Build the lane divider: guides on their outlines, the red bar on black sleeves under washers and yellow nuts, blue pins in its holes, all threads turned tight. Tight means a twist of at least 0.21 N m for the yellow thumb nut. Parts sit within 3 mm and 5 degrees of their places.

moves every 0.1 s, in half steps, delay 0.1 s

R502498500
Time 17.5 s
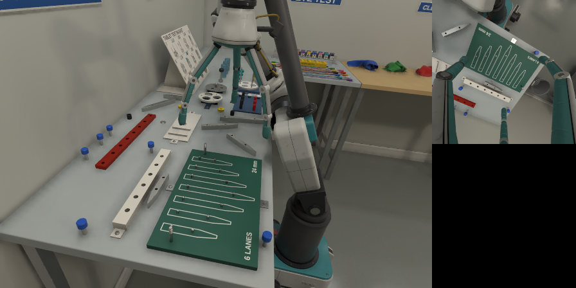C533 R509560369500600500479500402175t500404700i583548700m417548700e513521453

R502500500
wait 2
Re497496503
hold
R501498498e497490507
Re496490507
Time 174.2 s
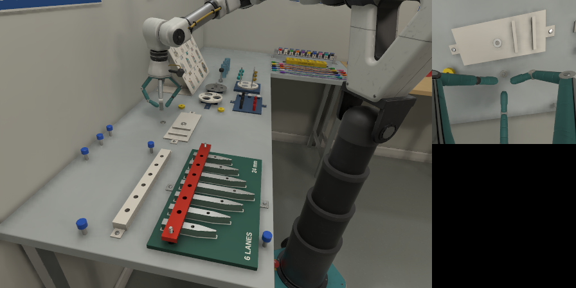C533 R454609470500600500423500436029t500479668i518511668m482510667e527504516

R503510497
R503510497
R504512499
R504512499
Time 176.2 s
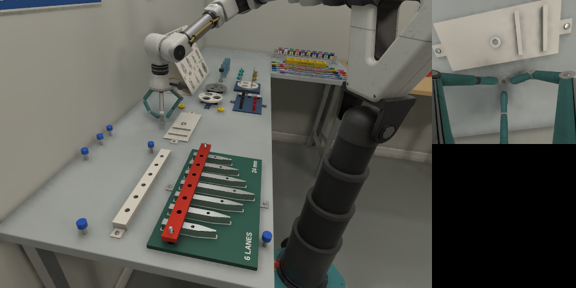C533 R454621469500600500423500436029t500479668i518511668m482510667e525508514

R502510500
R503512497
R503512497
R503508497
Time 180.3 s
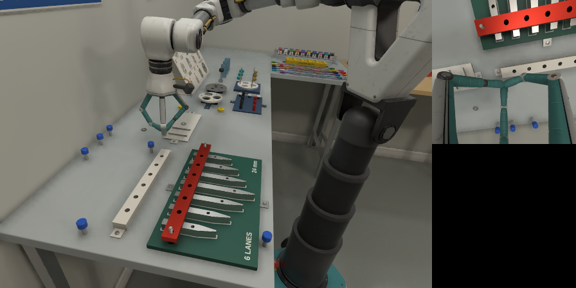C533 R466602413500600500423500436000t500493667i505502668m494503667e506516494

R503446497t500484501i515509501m485509501
R501446498t500490500
R502456500t500496500i504502500
R502472500
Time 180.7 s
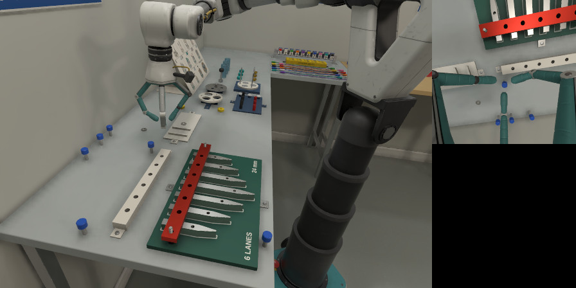C533 R466593413500600500423500436035t500476668i520512668m479512668e506514495

hold
hold
hold
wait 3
R493498512t500504500i497498500m503498500
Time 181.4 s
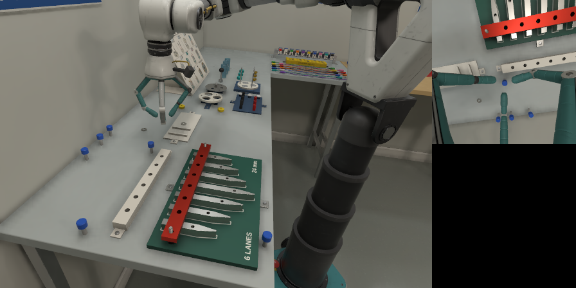C533 R466591413500600500423500436036t500476668i521512668m479512668e505512495

R481498531t500505498i494497497m506496497
R461498562t500502500i498499500m502499500
R446498587m501500500
R434498606t500499501m499501501
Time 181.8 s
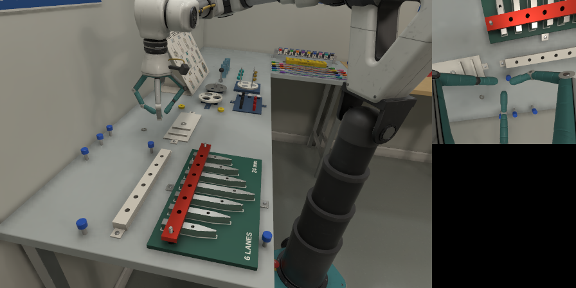C533 R462591420500600500423500436028t500479667i517510667m482510667e507511498

R428500613
R426516614500502500500e522484526
R431536609
R441566592
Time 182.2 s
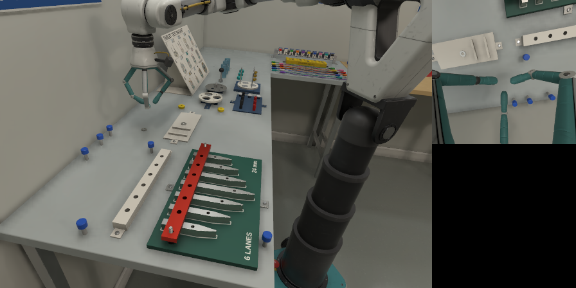C533 R448593439501600500423500437029t500479667i518511668m482511667e512508504

R453590573
R470598548
R484592526
R494572512
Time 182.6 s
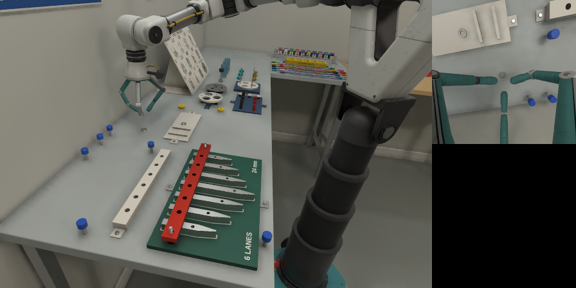C533 R440609452501600500422501437029t500479667i518511668m482511667e513511504

R500548502
R502524500
R504508499
hold
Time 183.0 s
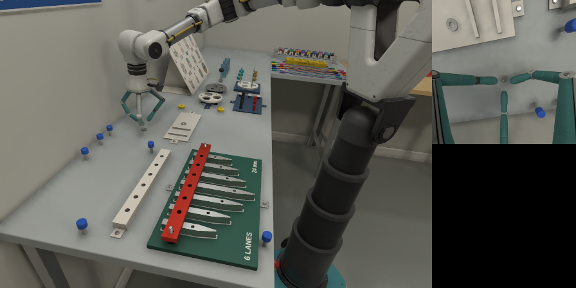C533 R440617453501600500423500437029t500479667i518511668m482511667e512515502

hold
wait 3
R501500498
R501504498
R503508497
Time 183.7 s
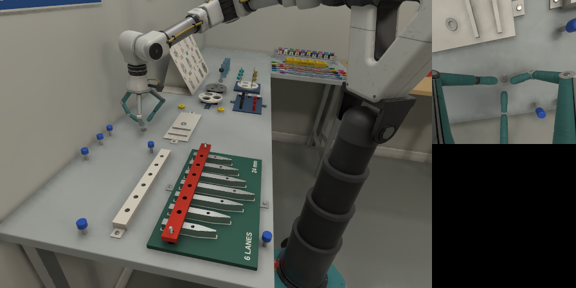C533 R440618453500600500422500437029t500479667i518511668m482511667e512515502

R504508499
R504510499
R502510500
R501510498
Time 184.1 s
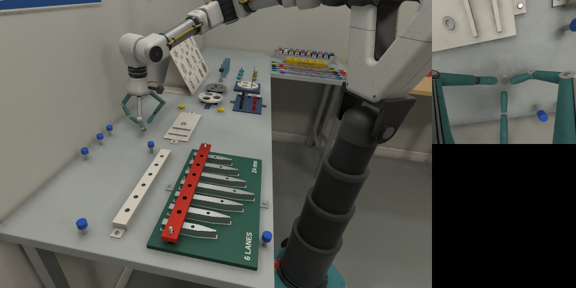C533 R440620453500600500422500437029t500479667i518511668m482511667e512516501

R503510497
R503510497
R504510499
R502510500
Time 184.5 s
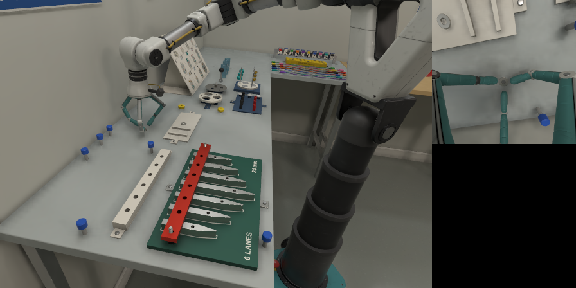C533 R440622453500600500423500437029t500479667i518511668m482511667e512517501

R502510500
R502510500
R504508499e498496499
R504506499e498498499
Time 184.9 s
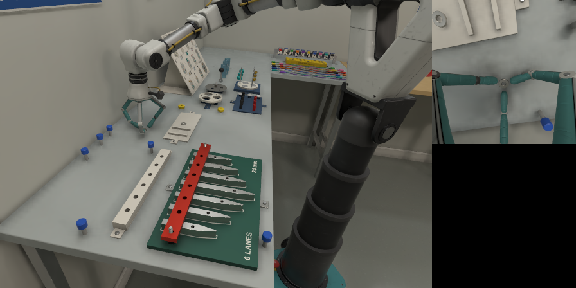C533 R440624453501600500422500437029t500479667i518511668m482511667e512518500

hold
hold
hold
Rt500505500i496497500m504497500
hold
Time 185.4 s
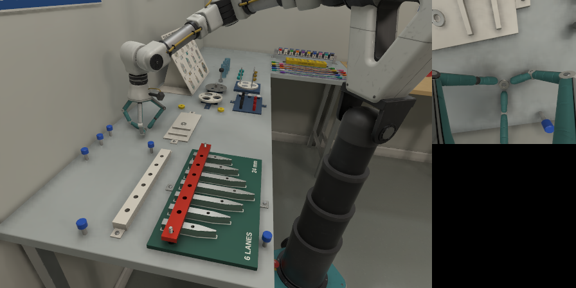C533 R440625453500600500422500437029t500479667i518510668m482511667e511518500

Rt500505500i495497500m504498500
R501498498t500504500i495498500m504498500
Rt500504501i495498500m504498501
Rt500504501i495498500m504498500
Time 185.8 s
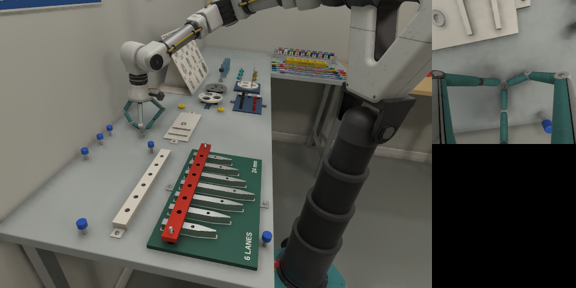C533 R440625453500600500422500437016t500486667i512507668m487507667e511518500

Rt500501499i498499498m502499498
Rt500503497i495497496m505497496
hold
hold
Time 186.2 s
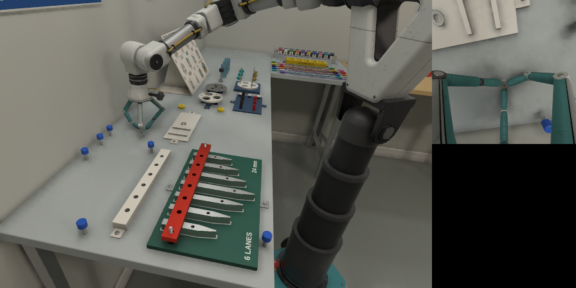C533 R440625453500600500422500437014t500487666i511507668m487507667e511518500

Rt500502499
hold
hold
R502488500
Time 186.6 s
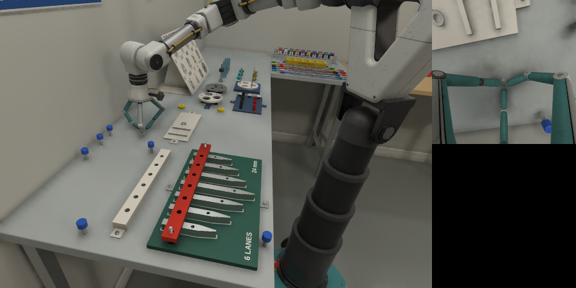C533 R440625453500600500422500437014t500486666i511507667m488507667e511518500

R504478499
R503460495
R506444490
R507426478
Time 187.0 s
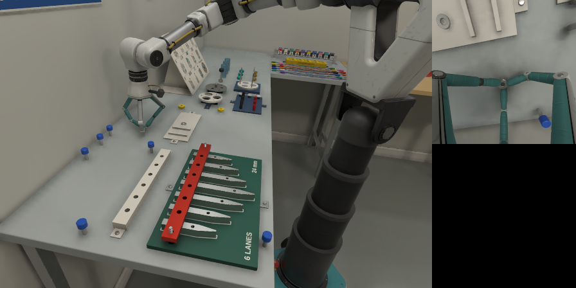C533 R440621453500600500423500437014t500486667i511506667m488507667e512517501

R514416462
R525416432
R536426407
R544450383
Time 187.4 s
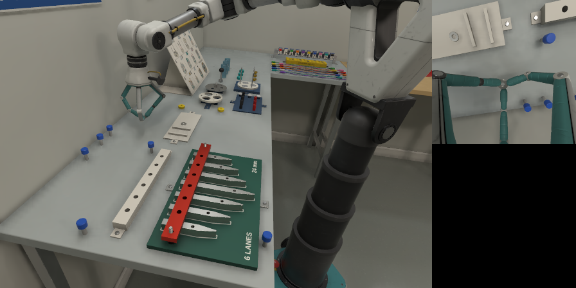C533 R442608445500600500422500437014t500486667i511506667m488507667e512513502

R548472370e466510461
R550488363t500503498i496498498m504498498e459516450
R550494361
R550496361
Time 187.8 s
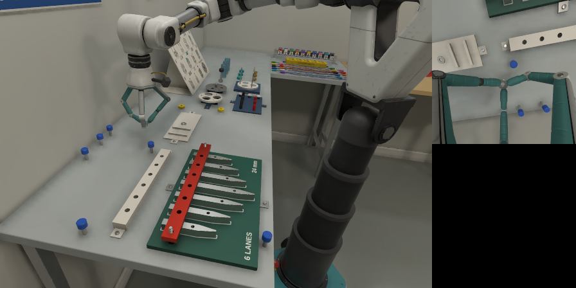C533 R451603422500600500422500437014t500486666i511506667m488507667e506514496

R552498361
R553498360
R552498362e460526415
R552498362e463524410
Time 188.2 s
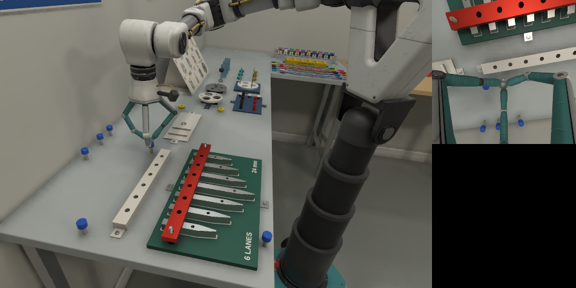C533 R459603398500600500422500437014t500486666i511507667m488507667e498520482

R550498361e465524403
R552498361498498500500e469524396
R550498363
R552496362
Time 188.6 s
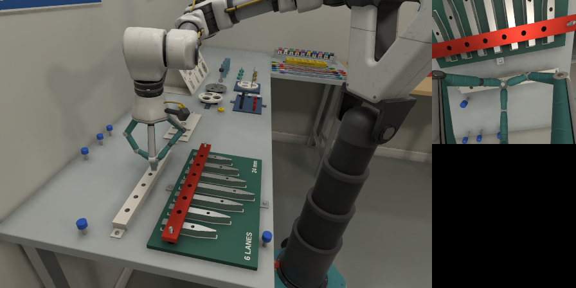C533 R468603374500600500423500436014t500486666i511507667m488507667e492524464

R552498362
R552500362
R549502365e494512380
R544514383
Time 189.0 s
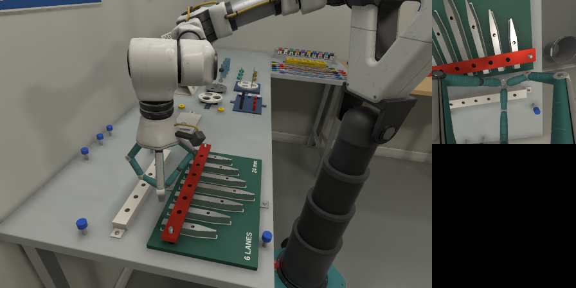C533 R477603349500600500423500436014t500486666i511507667m488507667e489529443

R535524403
R525532439
R515532466i497497498m503497498
R507522488
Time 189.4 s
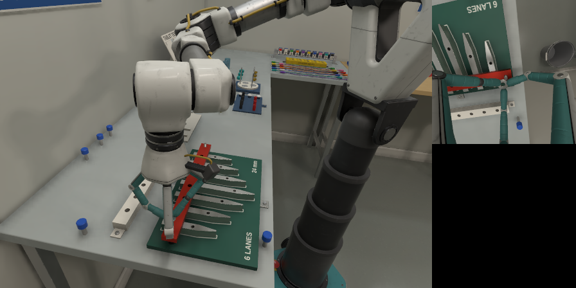C533 R482608334500600500423500436014t500486666i511507667m488507667e490531426

hold
R502502500
hold
hold
hold
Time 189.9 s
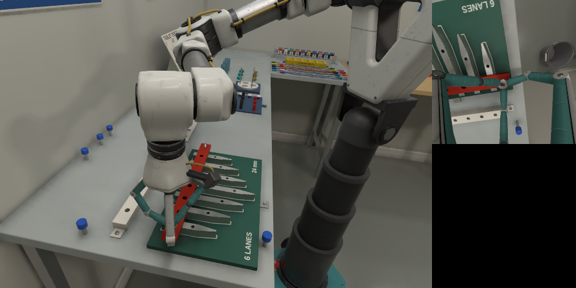C533 R483610333500600499423500436014t500486666i511506667m488507667e491533425

hold
R501500498
R501502496
R501506496
R501510496
R503512497
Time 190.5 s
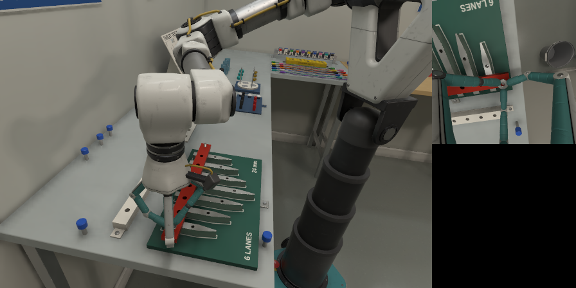C533 R482611333500600500423500436014t500486666i511506667m488507667e491533424

R503510497
R503510497
R501510498
R502510500
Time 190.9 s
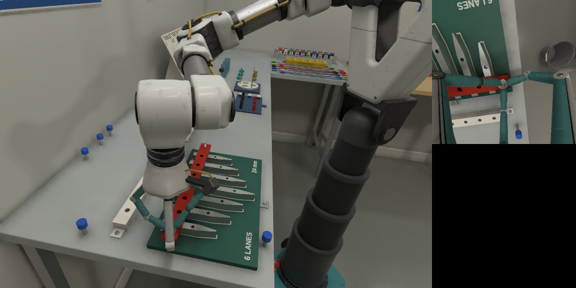C533 R482613332500600499423500436014t500486666i512506667m487507667e492534424

hold
hold
hold
hold
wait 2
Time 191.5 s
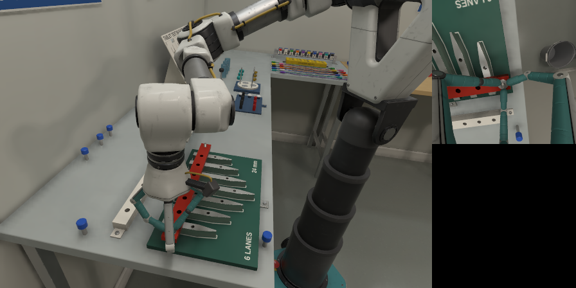C533 R482614332500600499423500436014t500486666i512506667m487507667e492535424

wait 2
Rt500502499i498499499m502498499
Rt500500501i499500500m501500500
Rt500499500i501500500m499501500
Rt500498500i502501500m498501500
Rt500497500i503501500m497501500
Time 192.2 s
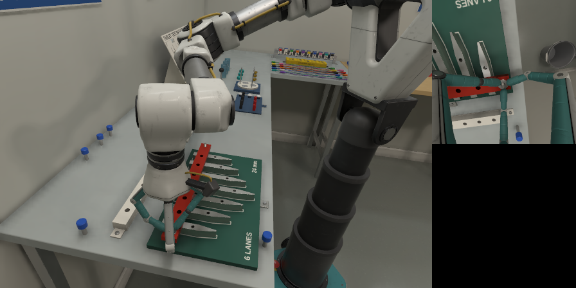C533 R482614333500600499423500436015t500486666i512506667m487507667e492535424

Rt500496500i503502500m497501500
Rt500496500i505503500m496502500
Rt500497501i504503500m497502500
Rt500498501
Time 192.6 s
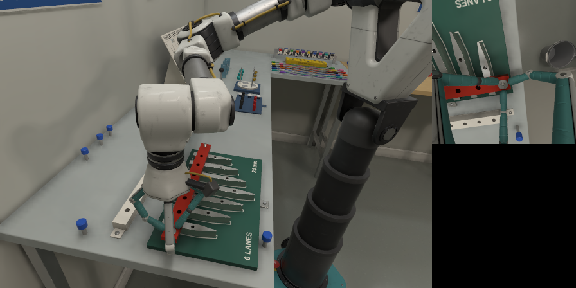C533 R482614333500600499423500436024t500481666i516508667m484509667e492535424

hold
Rm500501500
Rt500499501
R503490503
R503478512
R501468539500496502500
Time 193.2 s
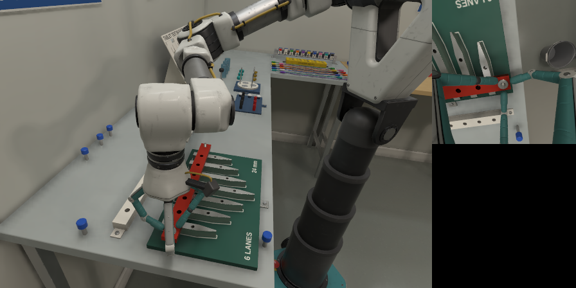C533 R482614333500600500423500436029t500479668i518510667m482511667e492535424

R497466577500490502500
R497472610502486500500e489478609
R496482630502482500500e495476627
R496492639502482500500e505476634
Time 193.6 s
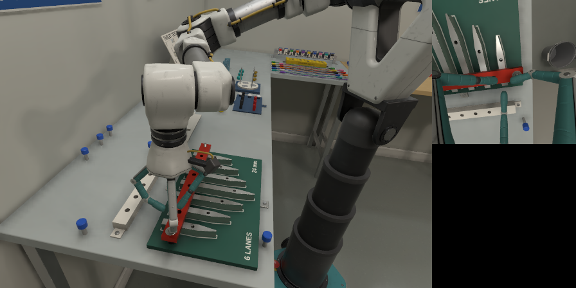C533 R482609344499600500426499433029t500479668i518510667m482511667e490532436

R496496641502480500500
R498498640501480498500
R497498638500480498500
R496498639500480500500
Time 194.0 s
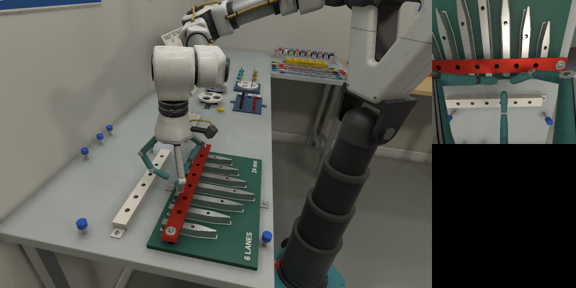C533 R480608369500600500435499424029t500479668i518510667m482511667e492528460

R496498639502480500500
R497498638502480500500e553460621
R497498638502480500500e558452618
R496498641502480500500
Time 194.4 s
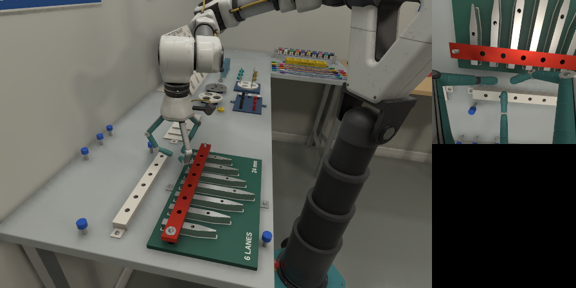C533 R479608394500600500445500417029t500479668i518510667m482511667e500523482

R496498641502480500500
R496498641500480500500
R496498639500480500500
R496496639500482500500
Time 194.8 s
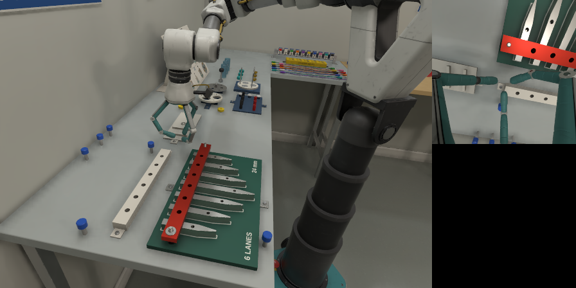C533 R478608419500600500455500411029t500479668i518510667m482511667e512515501

R496498639502482500500
R496498639502480501500
R497500638502480501500
R497510628500482500500
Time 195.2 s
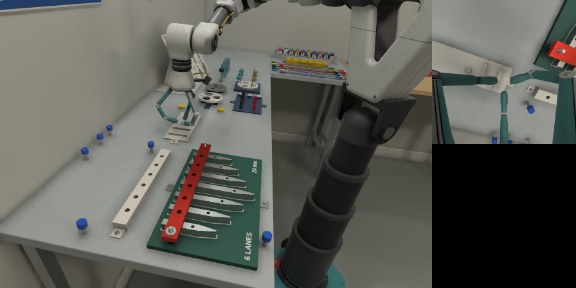C533 R476608444500600500466500406029t500479668i518510667m482511667e526506515

R498522607500486500500
R497532577500490500500
R500536543
R500528518
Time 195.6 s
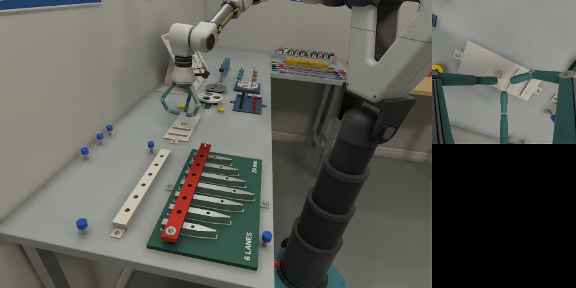C533 R476612464500600499475499403029t500479668i518510667m482511667e536500521

R503516503502498501500
R504504499
hold
R502496500500500500500
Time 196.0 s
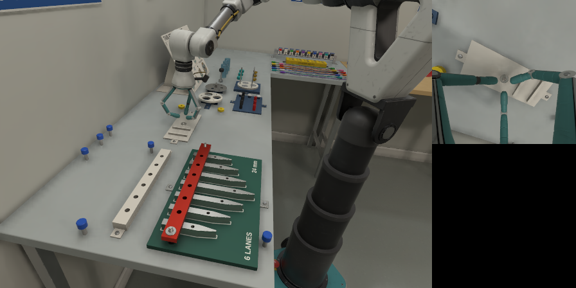C533 R475616466500600500477500403029t500479668i518510667m482511667e536501521

hold
hold
hold
R503498497
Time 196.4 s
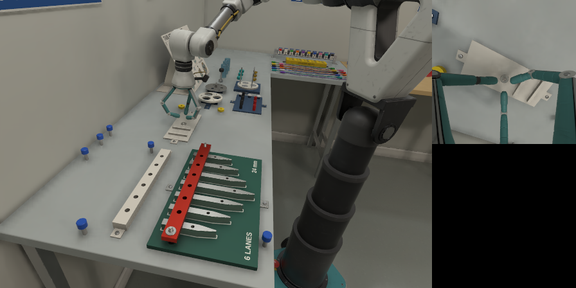C533 R475616466500600500477500403029t500479668i518510667m482511667e536501521

hold
R503500497
R501504498
R501508498
R501510498
R501510498
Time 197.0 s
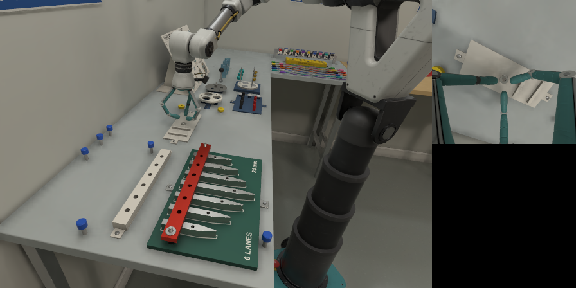C533 R475617466500600500477500403029t500479668i518510667m482511667e535501521

R501508498
R503508497
R503510497
R503510497
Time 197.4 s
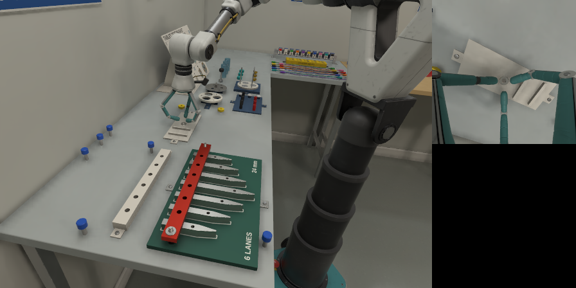C533 R475619466500600500477500403029t500479668i518510667m482511667e535502521

R502510500
R502510500
R502510500
R503510497
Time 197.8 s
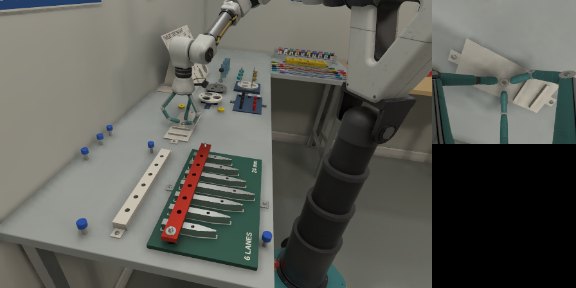C533 R475622466500600500477500403029t500479668i518510667m482511667e534503520

R501510498
R501508498
R502504500
hold
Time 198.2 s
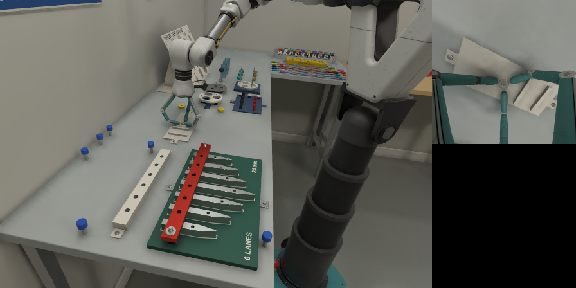C533 R475623466500600500477500403029t500479667i518510667m482511667e533504520

R504496499
hold
hold
R501498498
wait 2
Rt500505500i496498500m504498500
Rm504497500
R504498499t500505500i496498500m504497500
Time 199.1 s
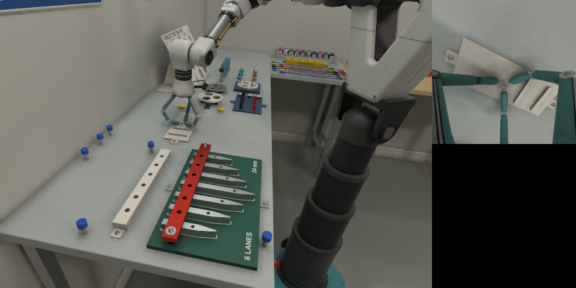C533 R475623466500600500477500403027t500480668i518510667m483510667e533504520

Rt500505500i496498500m504497500
Rt500505500i496498500m504498500
Rt500505500i496498500m504498500
Rt500501499i498499499m502499499
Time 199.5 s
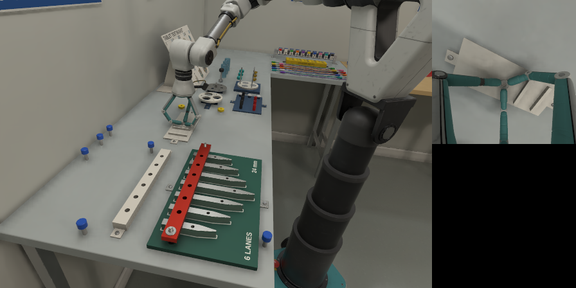C533 R475623466500600500477500403015t500487668i513507668m487507668e534504520

Rt500503498i495497497m505497497
Rt500503497m506497496
hold
hold
R501490498m505498497
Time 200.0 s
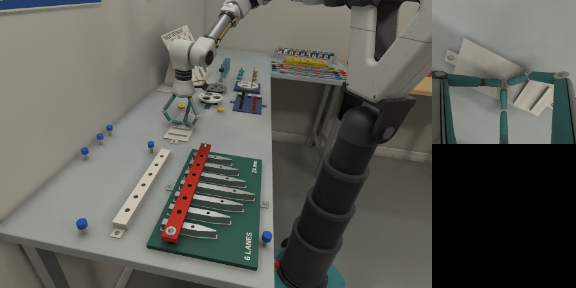C533 R475623466500600500477500403014t500488667i513507668m487507668e534504520

R503478497
R503460495
R507444488
R514430470
